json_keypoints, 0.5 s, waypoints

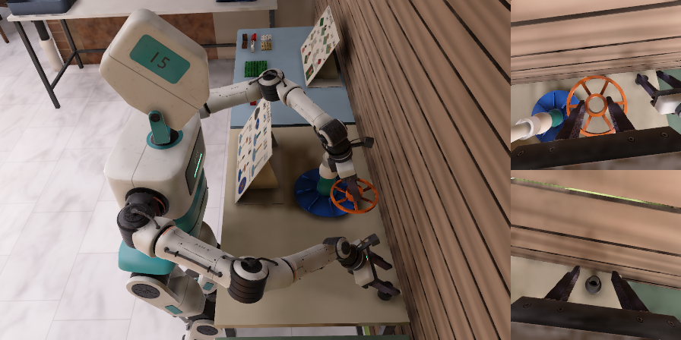R 734 -151 93, 70 10 -70, 14 -99 0, 76. L 622 67 249, 34 4 -94, 14 -99 0, 51. Base. Camera 446 -817 1212, -11 70 -71, 99 11 -5
{"right": {"points": [650.1, -163.1, 177.7, 727.5, -103.7, 93.1, 741.1, -198.4, 93.0]}, "left": {"points": [581.2, 61.3, 361.3, 627.3, 31.5, 248.9, 617.4, 101.7, 248.5]}, "base": [0.0, 0.0, 0.000]}

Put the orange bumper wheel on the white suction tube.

{"right": {"points": [649.9, -162.9, 178.0, 727.3, -103.5, 93.4, 740.9, -198.2, 93.4]}, "left": {"points": [558.1, 131.3, 458.4, 603.2, 106.6, 345.7, 594.7, 167.1, 345.6]}}
